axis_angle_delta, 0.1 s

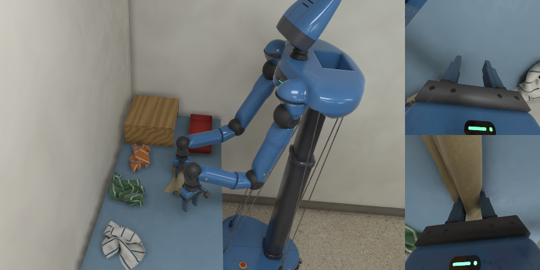R 514 0 859, 0 0 -100, -100 -1 0, 33. L 453 321 961, 0 0 -100, 70 71 -1, 51. Base. Camera 471 1508 2245, -3 -81 -59, -100 -3 9

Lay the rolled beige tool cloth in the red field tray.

right position: 0.0 -0.1 0.1; gripper: 3.0
left position: 0.0 0.0 0.0
base: 0.0 0.0 0.0
